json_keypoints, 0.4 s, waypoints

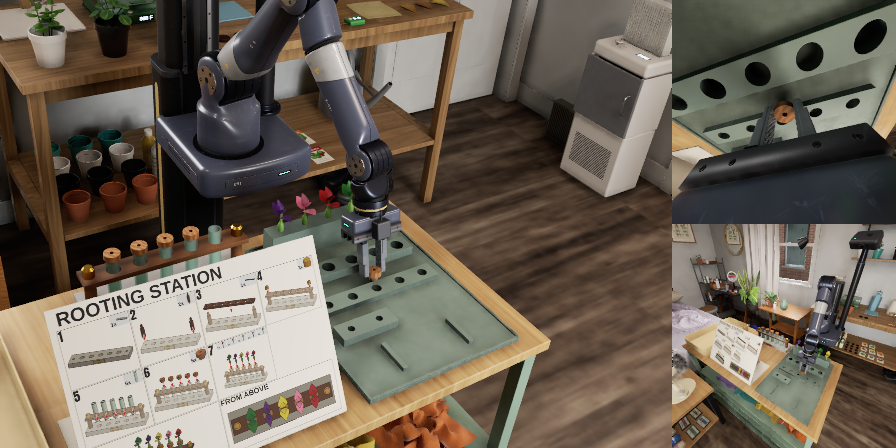R 559 76 40, 25 -1 -97, 0 100 -1, 28. Base. Camera 1536 -715 1019, -67 47 -58, 53 85 8
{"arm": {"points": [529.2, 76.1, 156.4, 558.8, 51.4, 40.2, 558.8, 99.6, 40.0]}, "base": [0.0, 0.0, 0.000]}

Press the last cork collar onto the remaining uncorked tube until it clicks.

{"arm": {"points": [512.6, 43.2, 209.4, 540.0, 32.9, 92.6, 539.9, 53.1, 92.5]}}
